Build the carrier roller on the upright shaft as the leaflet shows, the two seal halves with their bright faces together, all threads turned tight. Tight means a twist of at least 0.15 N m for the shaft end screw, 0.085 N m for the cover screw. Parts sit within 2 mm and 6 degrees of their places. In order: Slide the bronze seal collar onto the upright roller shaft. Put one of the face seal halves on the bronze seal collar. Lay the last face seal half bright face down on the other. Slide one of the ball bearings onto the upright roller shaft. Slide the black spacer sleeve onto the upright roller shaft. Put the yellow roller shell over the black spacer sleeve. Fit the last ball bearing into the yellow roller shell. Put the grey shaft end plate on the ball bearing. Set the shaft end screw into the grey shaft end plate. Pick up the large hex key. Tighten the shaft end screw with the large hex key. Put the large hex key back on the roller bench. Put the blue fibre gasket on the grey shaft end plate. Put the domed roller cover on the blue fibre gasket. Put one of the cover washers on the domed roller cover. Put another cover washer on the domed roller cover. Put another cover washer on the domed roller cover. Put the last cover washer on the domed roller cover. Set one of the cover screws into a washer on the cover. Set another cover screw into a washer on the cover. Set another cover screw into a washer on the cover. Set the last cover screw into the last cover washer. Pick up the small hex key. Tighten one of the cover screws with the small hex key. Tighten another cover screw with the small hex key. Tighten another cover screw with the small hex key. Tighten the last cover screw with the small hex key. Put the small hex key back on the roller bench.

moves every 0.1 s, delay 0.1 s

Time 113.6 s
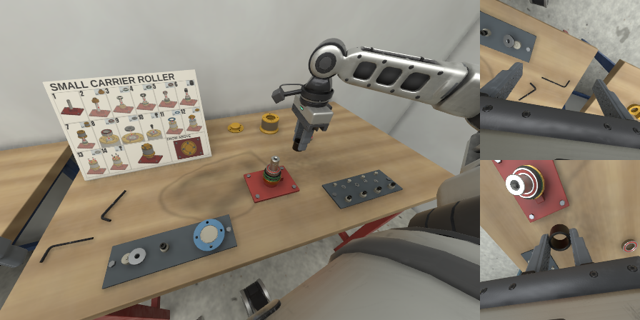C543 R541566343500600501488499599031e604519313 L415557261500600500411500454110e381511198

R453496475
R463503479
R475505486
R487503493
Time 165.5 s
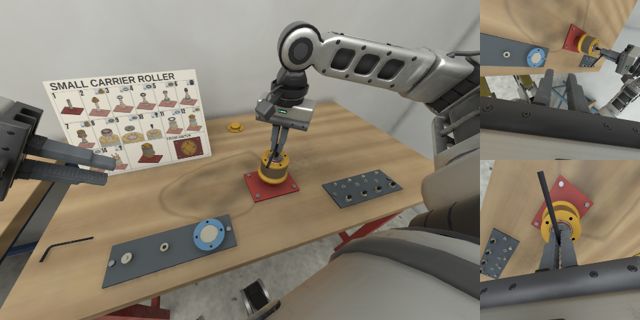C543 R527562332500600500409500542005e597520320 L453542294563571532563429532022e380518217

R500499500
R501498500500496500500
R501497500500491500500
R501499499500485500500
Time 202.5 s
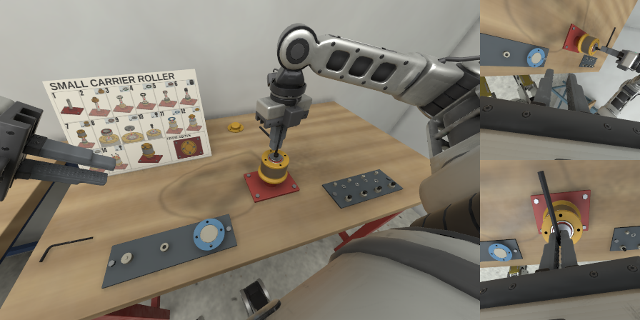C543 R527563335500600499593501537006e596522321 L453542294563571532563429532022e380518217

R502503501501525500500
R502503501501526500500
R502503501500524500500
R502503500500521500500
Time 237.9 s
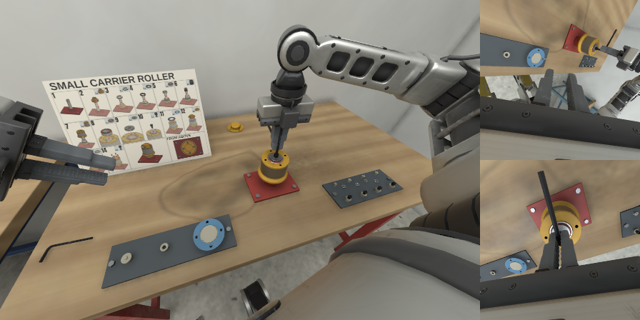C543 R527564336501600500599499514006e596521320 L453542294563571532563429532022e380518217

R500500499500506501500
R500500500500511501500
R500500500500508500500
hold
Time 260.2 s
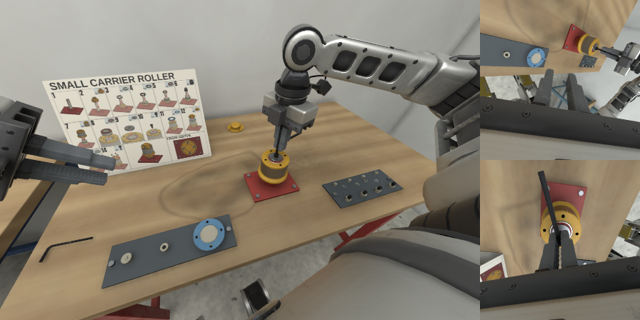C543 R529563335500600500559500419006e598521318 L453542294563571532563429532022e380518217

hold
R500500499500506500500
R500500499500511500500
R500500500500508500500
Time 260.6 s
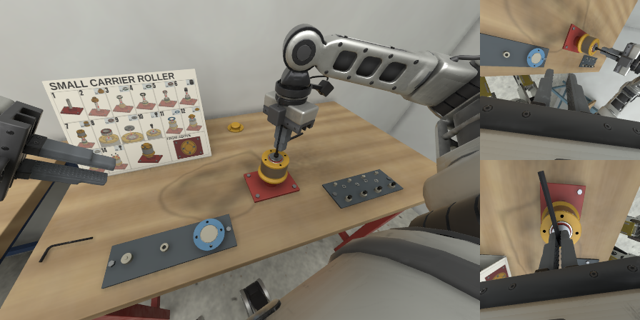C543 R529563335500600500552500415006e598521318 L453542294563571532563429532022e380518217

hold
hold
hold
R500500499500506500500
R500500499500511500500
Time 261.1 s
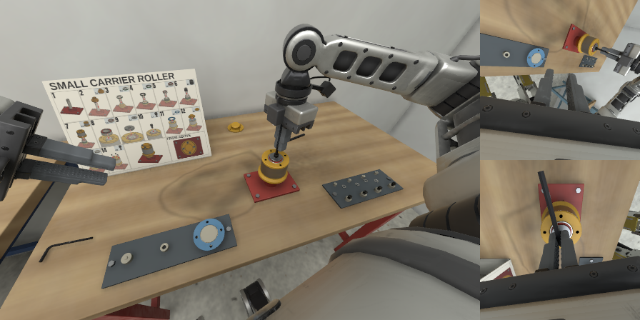C543 R529563335500600500549500413006e598521318 L453542294563571532563429532022e380518217

R500500499500508500500
hold
hold
R501500500500506500500
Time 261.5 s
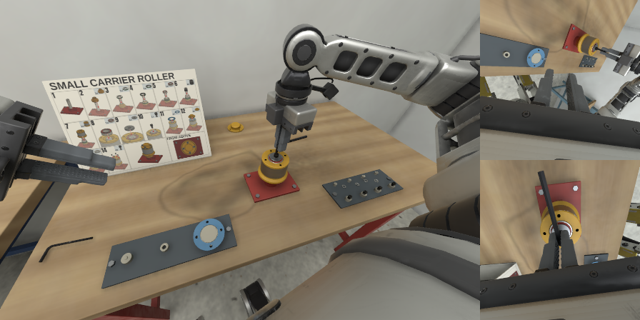C543 R529563334500600500541500409006e598521318 L453542294563571532563429532022e380518217

R501500500500511500500
R500500500500508500500
R500500500
hold
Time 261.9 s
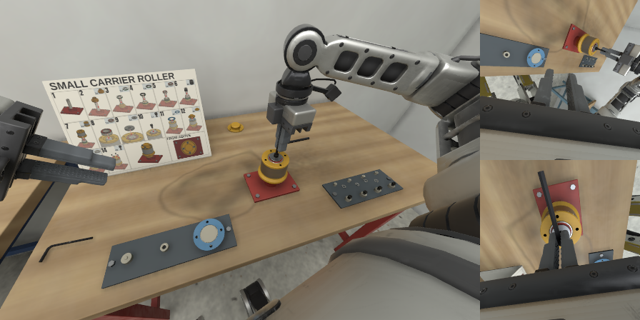C543 R530563334500600500531500405006e599521318 L453542294563571532563429532022e380518217

hold
R500500499500506500500
R500500499500511500500
R500500500500508500500
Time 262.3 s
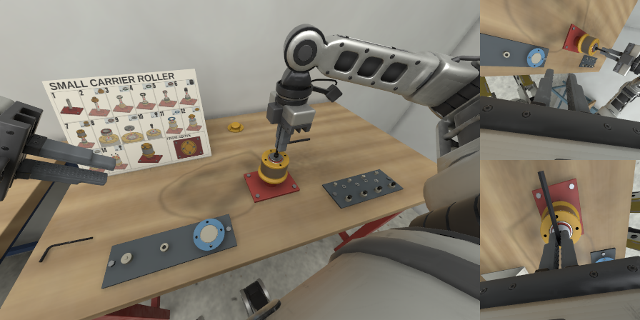C543 R530563334500600500523500403006e599521318 L453542294563571532563429532022e380518217

R500500500
hold
hold
R500500500500506500500
R500500499500511500500
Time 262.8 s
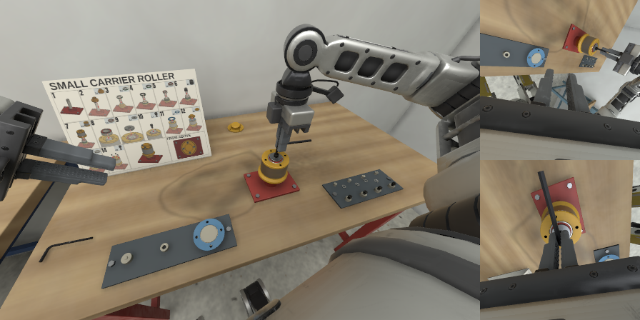C543 R530563334500600500520500402006e599521318 L453542294563571532563429532022e380518217

R500500499500508500500
hold
hold
R500500500500497500490
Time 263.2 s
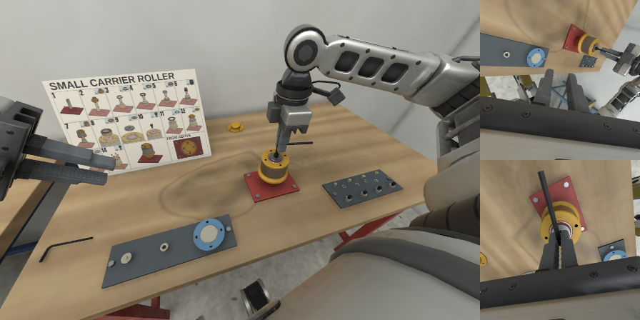C543 R530563334500600500511500401006e599521318 L453542294563571532563429532022e380518217

R500500501500495500500
R500500501500496500500
hold
hold
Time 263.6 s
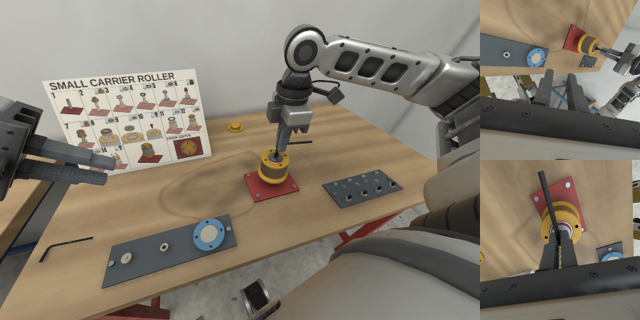C543 R530563334500600500516500401005e599521318 L453542294563571532563429532022e380518217

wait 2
R500496500
R500492500500497500500
R500494501500482500500
R499498502500465500500
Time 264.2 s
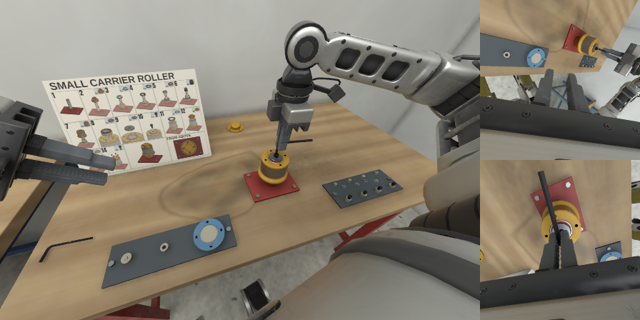C543 R530561334500600500521500402005e598521318 L453542294563571532563429532022e380518217

R498500503500455500500
R498500503500452500500
R498500502500451500500e499498501
R498500501500454500500
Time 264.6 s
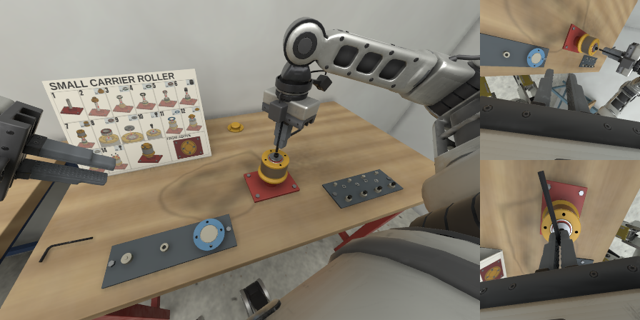C543 R529561335500600500576500435005e598521319 L453542294563571532563429532022e380518217

R498501501500471500500
R499503501
R500505500500500500500
R500505500500503500500
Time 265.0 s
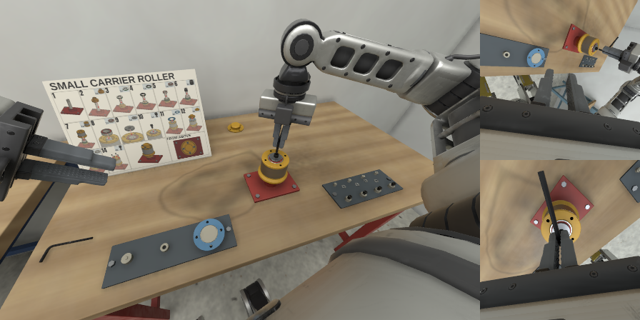C543 R528562336500600500594500465005e597521319 L453542294563571532563429532022e380518217

R500504500500505500500
R501502500500506500500
R501501499500504500500
R500501499500502500500
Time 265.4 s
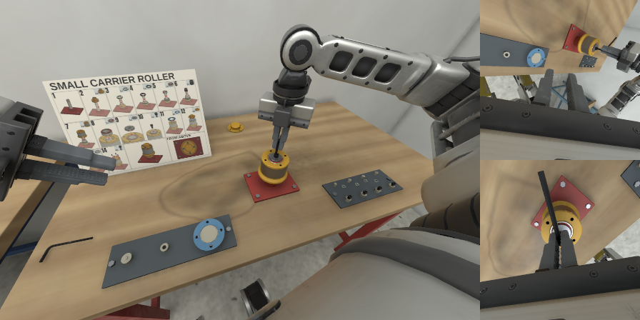C543 R528563336500600500591500459005e598522319 L453542294563571532563429532022e380518217

R500501500
hold
R500501500500501500506
R500500500500506500500
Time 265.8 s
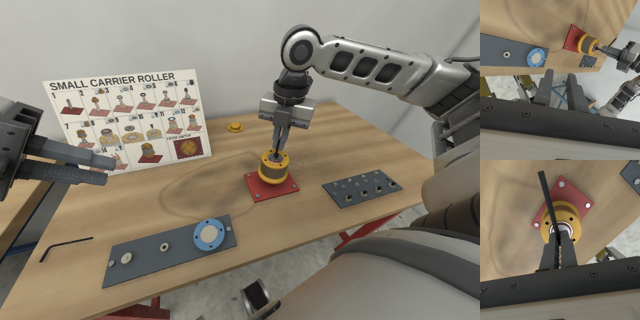C543 R528563336500600500591500458006e598522319 L453542294563571532563429532022e380518217

R501500500500510500500
R501500500500508500500
R500500500
hold
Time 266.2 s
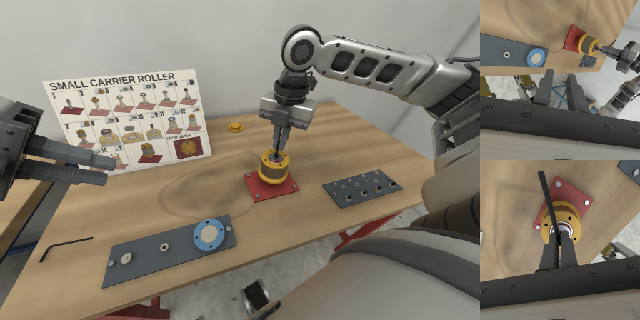C543 R529563335500600500586500449006e598522319 L453542294563571532563429532022e380518217

hold
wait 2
R500500500500506500500
R501500500501510500500
R501500500501508500500
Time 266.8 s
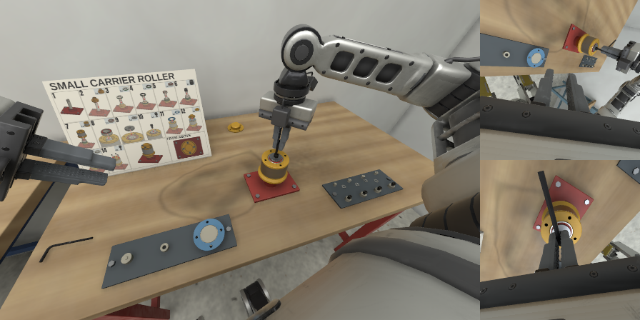C543 R529563335500600500583500444006e598522319 L453542294563571532563429532022e380518217

R500500500500503500500
R500500500
hold
R500500500500501500500
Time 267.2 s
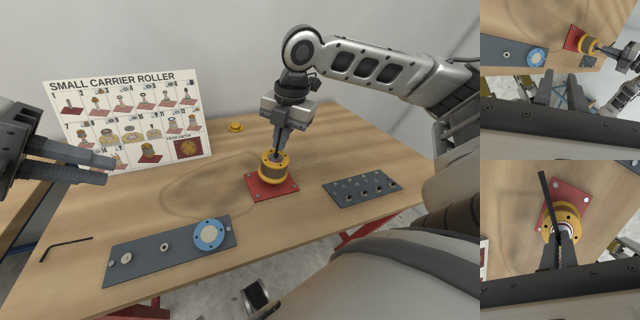C543 R529563335500600500580500440006e598522319 L453542294563571532563429532022e380518217

R500500500500506500500
R501500499500510500500
R501500499500508500500
hold
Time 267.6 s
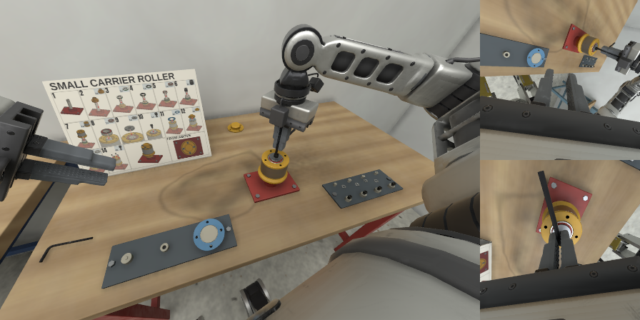C543 R529563335500600500574500433006e598522319 L453542294563571532563429532022e380518217

hold
R500500500500505500500
R500500500500510500500
R500500500500508500500
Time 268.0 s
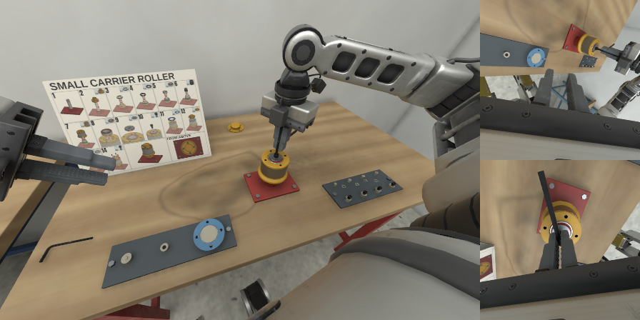C543 R529563335500600500570500428006e598522319 L453542294563571532563429532022e380518217

hold
hold
R501500500500506500500
R501500499500511500500
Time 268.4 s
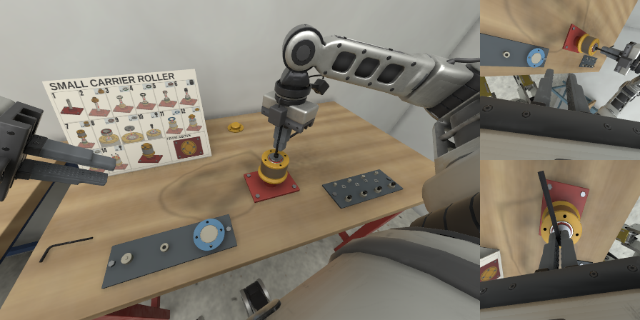C543 R529563335500600500565500424006e598522319 L453542294563571532563429532022e380518217

R501500499500508500500
R500500500
hold
hold
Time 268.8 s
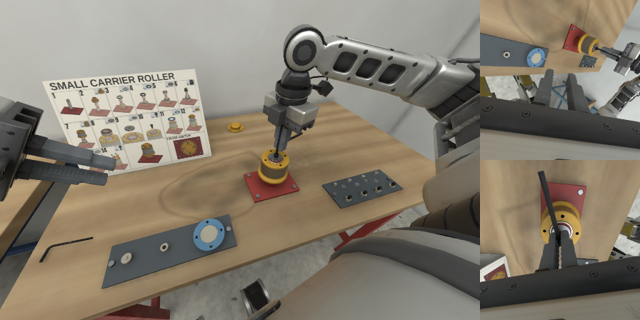C543 R529563335500600500558500418006e598522318 L453542294563571532563429532022e380518217

R500500500500506499500
R500500499500511500500
R500500499500508500500
R501500500500503500500
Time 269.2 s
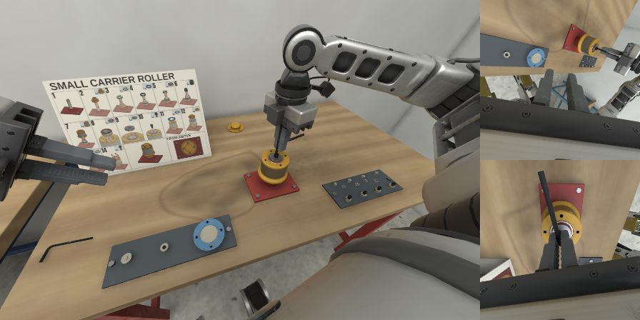C543 R529563335500600500549500413006e598522319 L453542294563571532563429532022e380518217

hold
R500500500
R500500500500501500500
R500500499500506500500
R500500499500510500500
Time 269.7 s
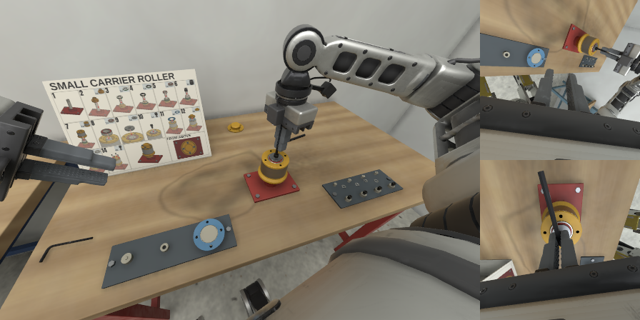C543 R529563335500600500545500411006e598522318 L453542294563571532563429532022e380518217

R500500500500507500500
R500500500500503500500
hold
hold
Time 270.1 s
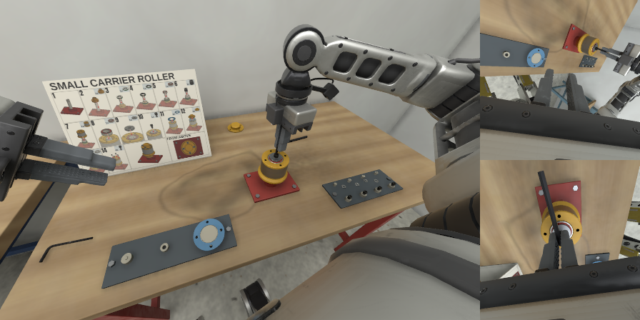C543 R529563335500600500539500408006e598522318 L453542294563571532563429532022e380518217

R500497500500500500490
R500495500500496500500
R500494501500475500500e499494500
R499496502500453500500
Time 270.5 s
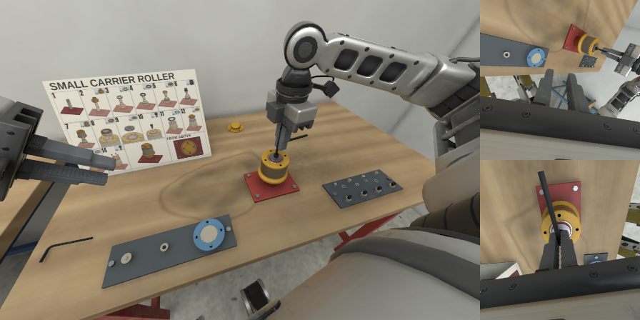C543 R530562335500600500553500415005e598521318 L453542294563571532563429532022e380518217

R498498503500443500500
R497500502500442500500
R496499501500441500500
R496499500500441500500
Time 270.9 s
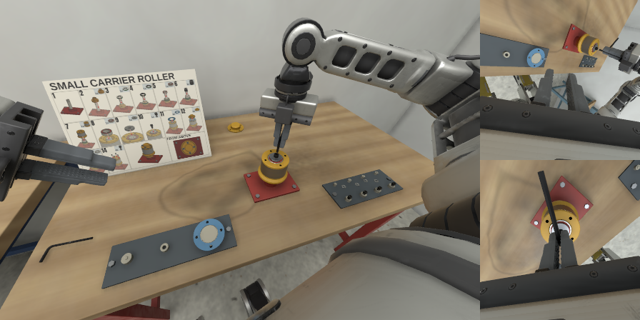C543 R528561335500600500599500484005e597522320 L453542294563571532563429532022e380518217

R497500499500441500500e499499501
R497500498500441500500
R497499497500441500500
R498499496500441500500
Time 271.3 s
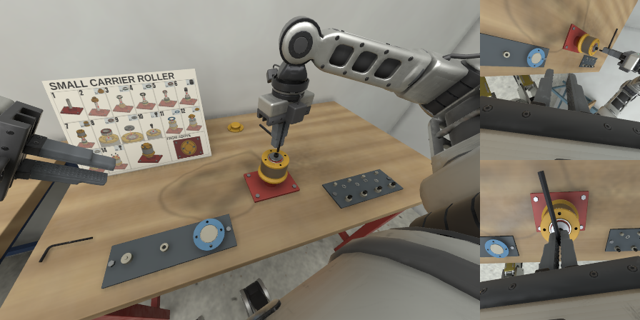C543 R527561335500600500576500565005e596522320 L453542294563571532563429532022e380518217

R499499496500440500500
R499500496500440500500
R500500495500441500500e501499499
R501499495500441500500e501499499
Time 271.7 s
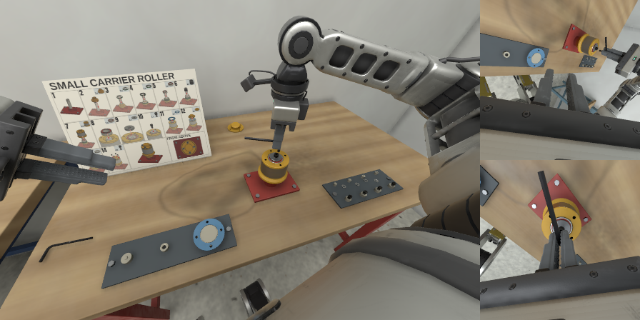C543 R527561333500600500498500600005e596522320 L453542294563571532563429532022e380518217

R502499496500441500500e501501499
R503500496500441500500e503502498
R503500497500441500500e502500498
R504499497500441500500
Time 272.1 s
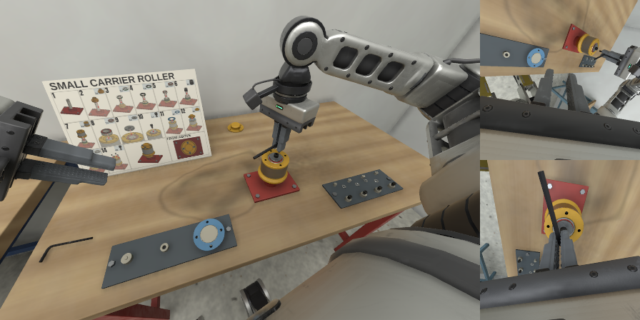C543 R528561331500600500422500563005e597523320 L453542294563571532563429532022e380518217

R505499498499441500500
R505500498499441500500
R505500499500441500500
R505499500500441500500
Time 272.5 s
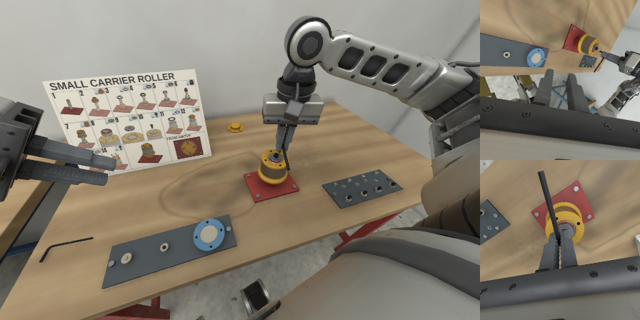C543 R530561330500600500402500480005e598524319 L453542294563571532563429532022e380518217

R505499502500441500500e504498496
R504499503500445500500
R502499501500465500500
R500500500500486500500
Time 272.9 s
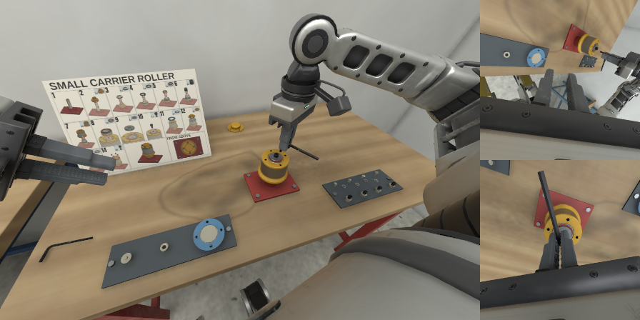C543 R531560331500600500440500420005e599524318 L453542294563571532563429532022e380518217

hold
hold
R496504502500501500500
R494508504499502501500
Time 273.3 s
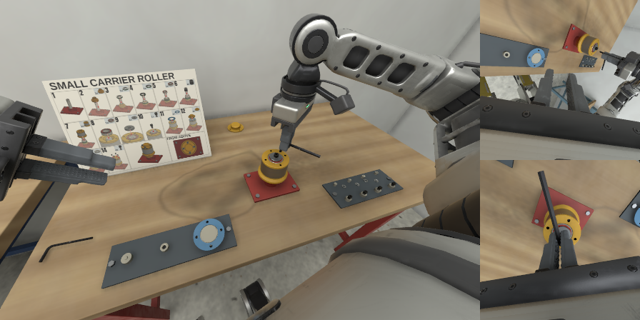C543 R531561331500600500442500419005e599524318 L453542294563571532563429532022e380518217

R495508504
R498505502
R500503500501502500500
R500502499500504500500
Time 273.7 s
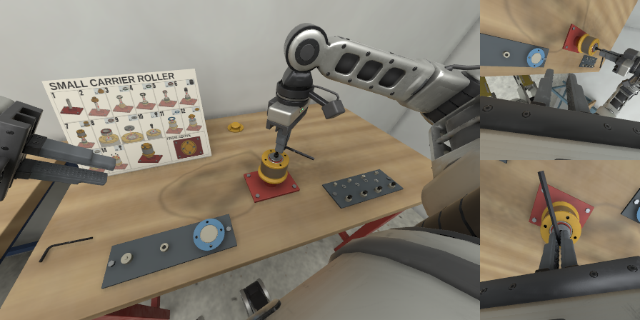C543 R529563332500600500440500420005e598525319 L453542294563571532563429532022e380518217

R500502499500508500500
R500502499500512500500
R499503499500515500500
R499504499500515499500
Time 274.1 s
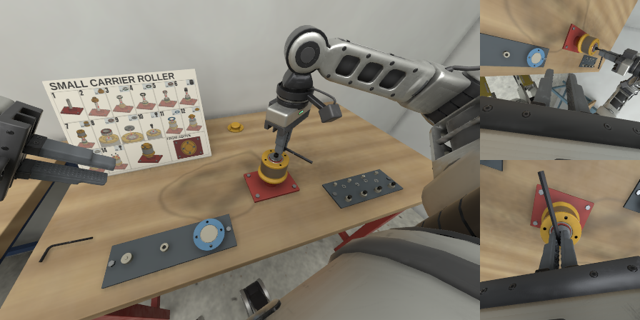C543 R529564332499600500428500431005e599525319 L453542294563571532563429532022e380518217

R499505500500510499500
R500503500
hold
hold
